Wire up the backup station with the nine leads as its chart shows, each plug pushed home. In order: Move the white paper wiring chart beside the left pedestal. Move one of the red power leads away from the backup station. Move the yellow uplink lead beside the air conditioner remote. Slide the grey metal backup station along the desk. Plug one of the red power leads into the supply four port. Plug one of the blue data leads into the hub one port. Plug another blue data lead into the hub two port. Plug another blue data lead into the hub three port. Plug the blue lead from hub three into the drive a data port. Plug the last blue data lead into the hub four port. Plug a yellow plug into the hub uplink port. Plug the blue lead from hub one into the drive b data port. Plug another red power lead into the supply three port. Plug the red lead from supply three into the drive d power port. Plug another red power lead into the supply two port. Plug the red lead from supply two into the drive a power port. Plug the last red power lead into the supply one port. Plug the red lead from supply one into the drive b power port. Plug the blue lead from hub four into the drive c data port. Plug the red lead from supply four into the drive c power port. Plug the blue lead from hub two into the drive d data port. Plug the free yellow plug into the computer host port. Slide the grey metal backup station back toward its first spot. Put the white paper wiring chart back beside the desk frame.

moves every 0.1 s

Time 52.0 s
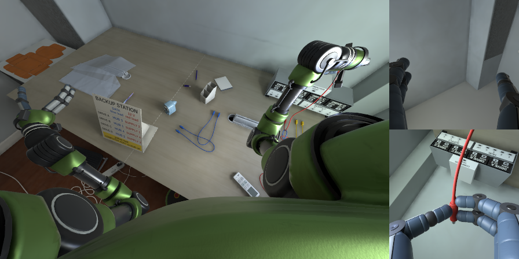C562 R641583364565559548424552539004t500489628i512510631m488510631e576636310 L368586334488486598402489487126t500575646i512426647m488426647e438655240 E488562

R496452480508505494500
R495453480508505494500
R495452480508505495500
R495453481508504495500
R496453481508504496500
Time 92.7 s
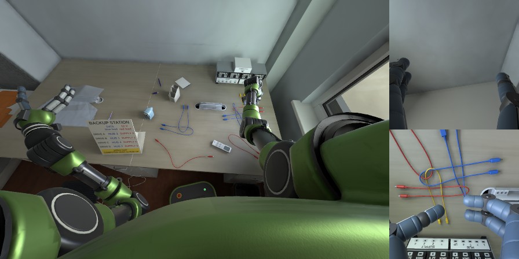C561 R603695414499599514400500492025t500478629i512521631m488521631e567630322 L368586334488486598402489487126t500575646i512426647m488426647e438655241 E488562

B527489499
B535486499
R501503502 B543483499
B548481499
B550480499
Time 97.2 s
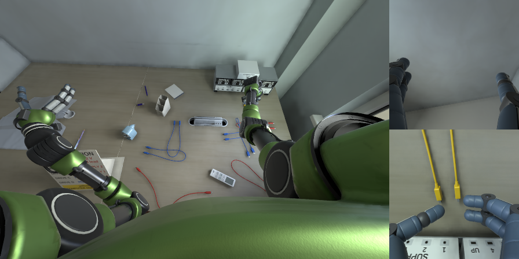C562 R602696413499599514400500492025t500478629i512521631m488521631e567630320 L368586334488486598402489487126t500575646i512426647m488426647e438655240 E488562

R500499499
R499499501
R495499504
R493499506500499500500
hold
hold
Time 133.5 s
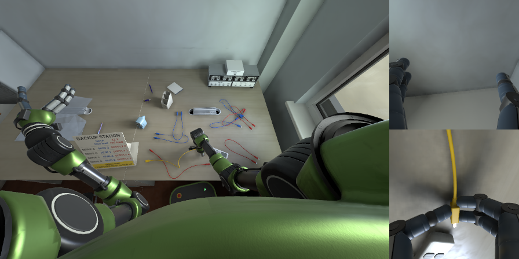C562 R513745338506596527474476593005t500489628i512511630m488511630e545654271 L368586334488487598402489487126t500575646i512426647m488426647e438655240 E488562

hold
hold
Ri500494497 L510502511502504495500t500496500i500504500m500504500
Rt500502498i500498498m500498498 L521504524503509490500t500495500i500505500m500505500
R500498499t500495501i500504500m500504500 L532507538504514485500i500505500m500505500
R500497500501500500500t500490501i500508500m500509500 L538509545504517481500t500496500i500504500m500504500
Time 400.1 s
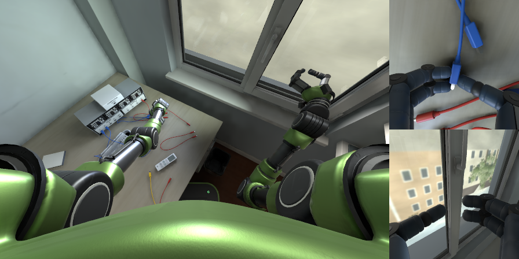C562 R609587363489487599401511490021t500480630i512519631m488518630e562655255 L426726383495599485405500532005t500512629i512489631m488490630e445632308 E500562

Lt500494497
hold
Li500505497
hold
hold
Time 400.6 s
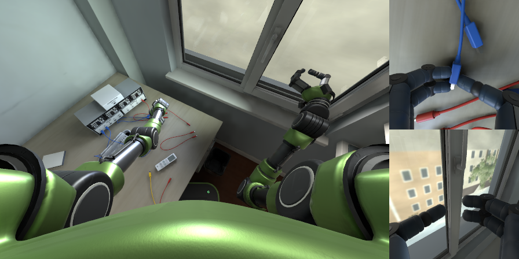C562 R609587363489487599401511490021t500480630i512519631m488518630e562655255 L426726383495599485405500532005t500511629i512489631m488490630e445632308 E500562

R488496502500493505500t500498500i500501500m500502500 L499492500499500500500
R475492506500486510500 L499484500
R460488510500478514500 L499471500501500500500
R450486511499473516500i500501500 L500461499504499498500
R440484509498468515500 L499454498509497495500
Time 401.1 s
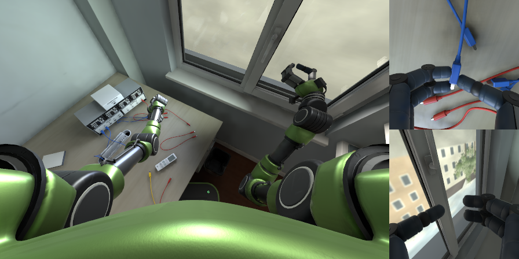C562 R596583366469484594405496468024t500479630i512520631m488520630e565654259 L425717383495599487405500532005t500511629i512489631m488490630e445636302 E500562

R433484507496464514500 L498450496513495491500
R429484504495461511500 L497449495519493484500
R428484500494460508500 L496446495523491479500
R429483496495460506500 L496442495526490474500
R430483493495459504500 L495436495527491471500
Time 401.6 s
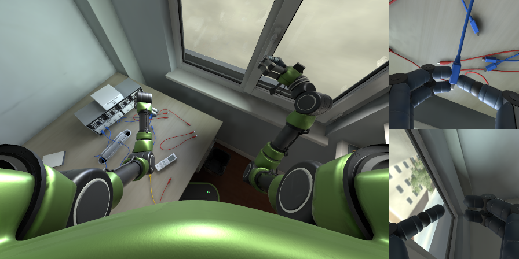C562 R561576367422481559445476420025t500478630i512521631m488520630e570651272 L425691383523595522404519522005t500511629i512489631m488490630e441647284 E500562

R433483490495459502500 L495430494527493469500
R435483488495458501500 L495426494526495468500
R438482486495458500500 L495423493524497468500
R440480486496458500500 L495423493523499468500
R442476486496459501500 L494423492522501468500
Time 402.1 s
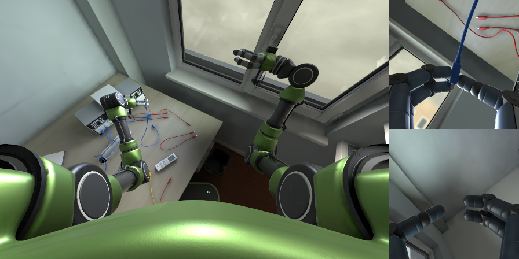C562 R532568361402481501504469405025t500478630i512521631m488520630e572643291 L424657381559559555420552530005t500511629i512489631m488490630e435651272 E500562

R443473486496459502500 L494423492521504469500
R443470486495460503500 L493423492520507469500
R442468486494461504500 L493423493519509470500
R443466487492463505500 L493423493518511470500
R446466487490466506500 L493423493517514470500
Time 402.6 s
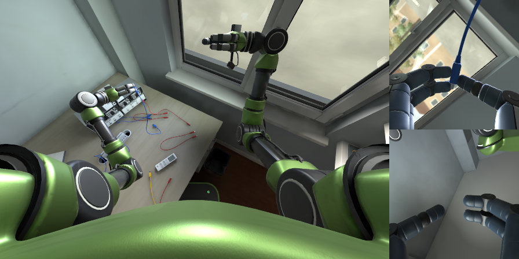C562 R507554353420473447560463429025t500478630i512521631m488520630e561629312 L422621378582508557454569556005t500511629i512489631m488490630e427649274 E500562

R453468488490471506500 L493424492516517470500
R462473489491477505500 L494424492515519470500
R477483492494486503500 L495424493514521470500
R491492495497494502500 L497425493513523472500
L501431492511522476500
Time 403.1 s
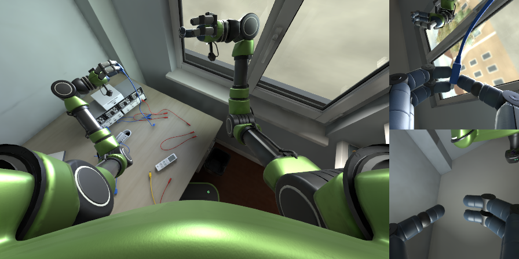C562 R494545349438462431578461452025t500478630i512521631m488520630e550621319 L420590375588463530501564576005t500511629i512489631m488490631e417641284 E500562

L507438490509520482500
L514448488508516491500
L519455486508511498500t500495498m500505497
L523462484509508502500
L526465483509507504500
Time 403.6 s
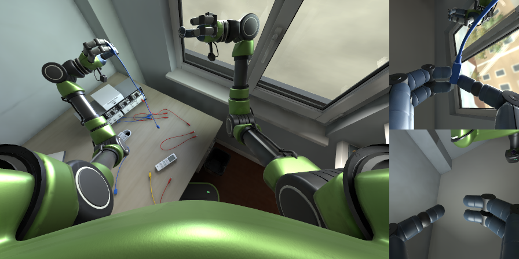C562 R494545349438462431578461452025t500478630i512521631m488520630e549621319 L425566369586449503528552581005t500512629i512489630m488490630e413634294 E500562

L530467483510506506500
L534467482512506507500
L541468481513507507500
L546468479514508506500
L551469478515509506500
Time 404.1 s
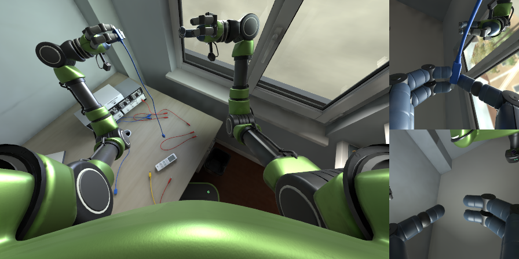C562 R494545349438462431578461452025t500478630i512521631m488520630e549621319 L444550360590460483533538586005t500512629i512489630m488490630e415630301 E500562

L554469477515510506500
L555471477515510505500
L554472477513510504500
L551476478511509503500
L547480479508509502500
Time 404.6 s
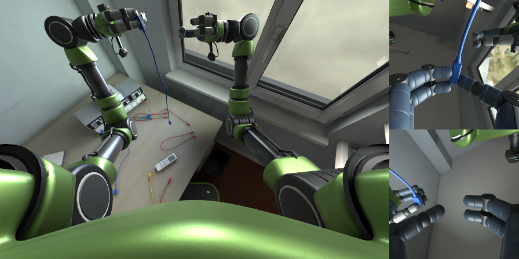C562 R494545349438462431578461452025t500478630i512521631m488520630e549621319 L467539350588472462544523587005t500512629i512489630m488490630e423624312 E500562

L540487482505508502500
L534493484503508501500
L529498486501507500500
L527499487501507500500
L526500488501507500500
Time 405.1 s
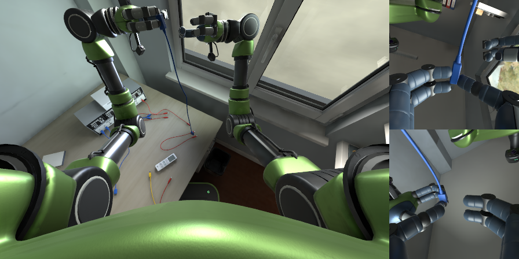C562 R494545349438462431578461452025t500478630i512521631m488520630e549621319 L482536344583475451555520581005t500512629i512489630m488490630e432622315 E500562

L524499489501507500500
L517499492
hold
hold
hold
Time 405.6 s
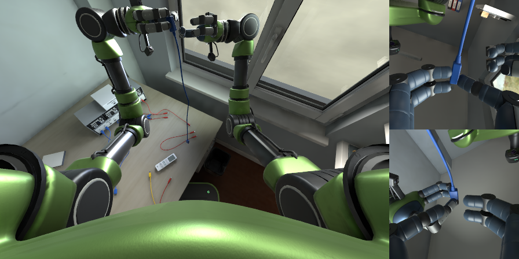C562 R494545349438462431578461452025t500478630i512521631m488520630e549621319 L487536341580475446559519579005t500512629i512489630m488490630e437622316 E500562

hold
hold
hold
hold
hold
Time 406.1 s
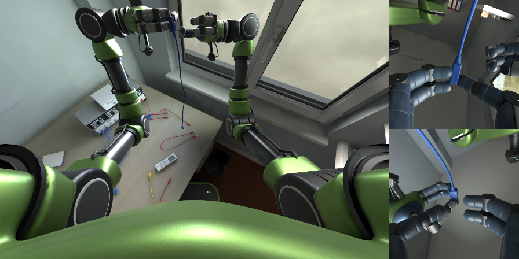C562 R494545349438462431578461452025t500478630i512521631m488520630e549621319 L487536341581475446559520579005t500512629i512489630m488490630e437622316 E500562

B500500501
B499500506
B498499515
B498498524
B497498533
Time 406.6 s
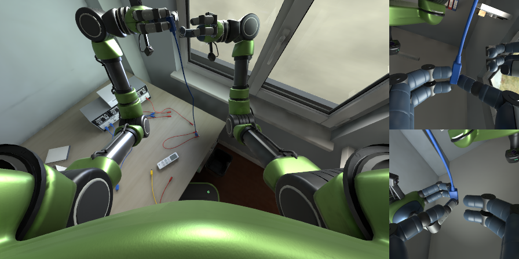C562 R494545349438462431578461451025t500478630i512521631m488520630e550621318 L487536341581475446559520579005t500512629i512489630m488490630e438622317 E500562

B496498541
B495497549
B494496556
B494496562
B493496568
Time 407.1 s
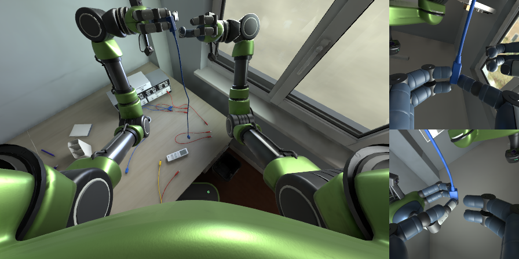C562 R494545349438462431578461452025t500478630i512521631m488520630e551621318 L487536341581475446559520579005t500512629i512489630m488490630e439622318 E500562

B493496572
B493495576
B492495579
B492495580
B492492583
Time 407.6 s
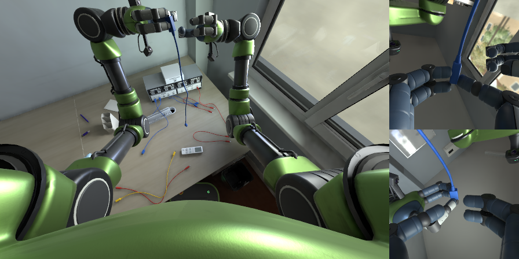C562 R493546347438461432578461452025t500478630i512521631m488520630e548621312 L486537339581475447558521579005t500512629i512489630m488490630e436622313 E500562

B493490584
B493493580
B493497575
R506502508499500500500 B494498571
R509504513 B494497565
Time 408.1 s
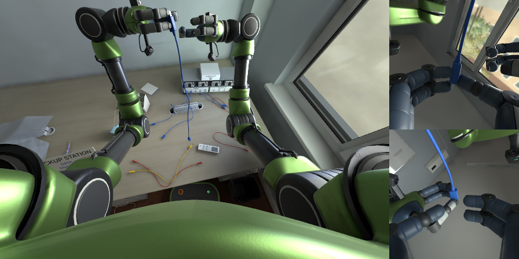C562 R495545350438462431578461452025t500478630i512521631m488520630e553621319 L487536342580475446559519579005t500512629i512489630m488490630e440622320 E500562

B494497560
B495498554
B495498547
L496499494500500500500 B495499539
B496499530
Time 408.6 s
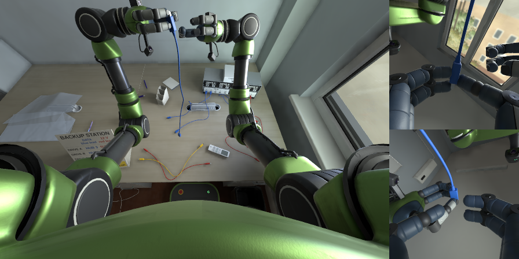C562 R494545349438462431578460452025t500478630i512521631m488520630e549621319 L487536341581475446559519579005t500512629i512489630m488490630e437622316 E500562

B498499521
B499499512
B502499504
B508500500
B518500499
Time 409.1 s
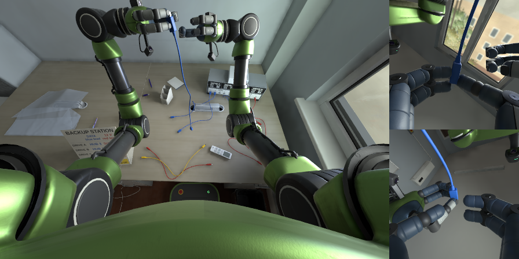C562 R494545350438462431578461452025t500478630i512521631m488520630e549621319 L487536342581475446559520579005t500512629i512489630m488490630e437622316 E500562

B528500500
B537500500
B542500500
B545500499
B544500499
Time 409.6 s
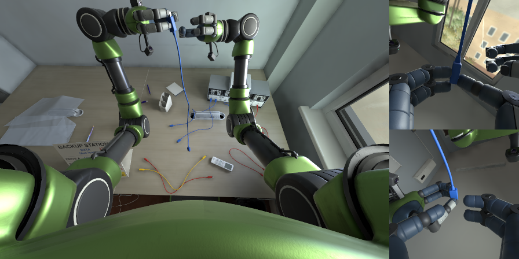C562 R494545350438462431578460452025t500478630i512521631m488520630e549620319 L487537342581475446559520579005t500512629i512489630m488490630e437622316 E500562

B541500500
B535500500
B527500500
B517500500
hold
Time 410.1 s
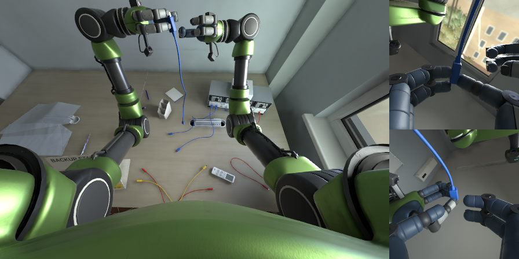C562 R494545348438462431578460452025t500478630i512521631m488520630e549621317 L487537341581475446559520578005t500512629i512489630m488490630e437622314 E500562

hold
hold
hold
hold
hold
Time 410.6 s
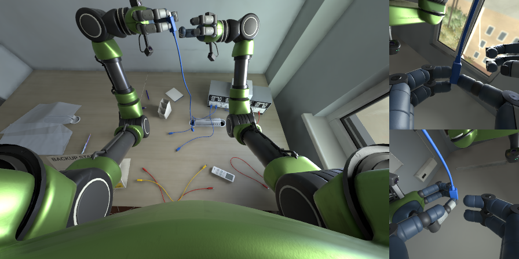C562 R494545350438462431578461452025t500478630i512521631m488520630e549621319 L487537342581475446559520579005t500512629i512489630m488490630e437622317 E500562

hold
hold
hold
hold
hold
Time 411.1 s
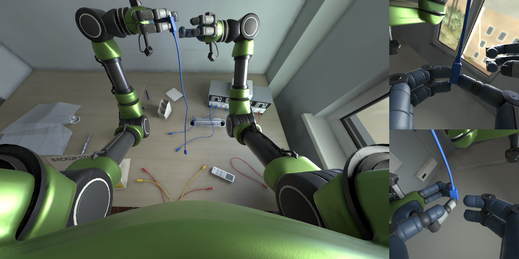C562 R494545349438462431578461452025t500478630i512521631m488520630e549621319 L487536341581475446559520579005t500512629i512489630m488490630e437622316 E500562

hold
hold
R501501499 L501501499
R501506498e500506501 L501506498e500506500
R501514498e500514501 L501514498e500514501
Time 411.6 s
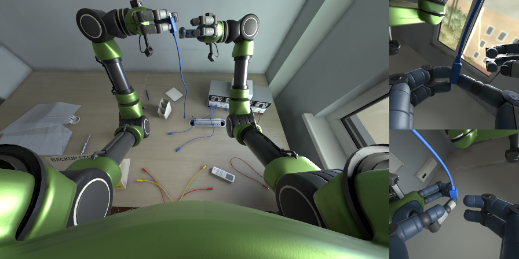C562 R494545349438462431578460452025t500478630i512521631m488520630e549620319 L487537341581475446559520579005t500512629i512489630m488490630e437622316 E500562

R500522498e500522501 L500522499e500522500
R500528499e500526499 L500528499e500527498
R500529499e500526499 L500529499e500528498
R500528499e500526499 L500528498t500495497i500504499m500505497e500527498
R500525498e500524500 L501525498e500525500
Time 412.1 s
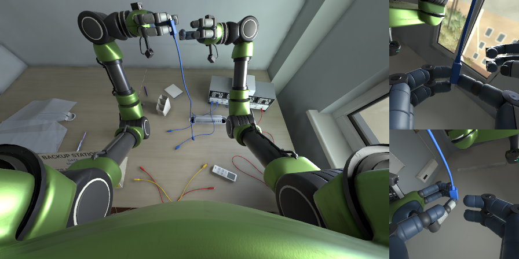C562 R494547349438462431578460452025t500478630i512521631m488520630e549622318 L487538342581475446559520579005t500512629i512489631m488490630e437623315 E500562

R501523498e500523501 L501523498e500524501
R501523498e500523501 L501523498e500524501
R501523499e500523501 L500523499e500524501
R500524499e500523501 L500524499e500524501
R500523499e500523501 L500523499e500524501
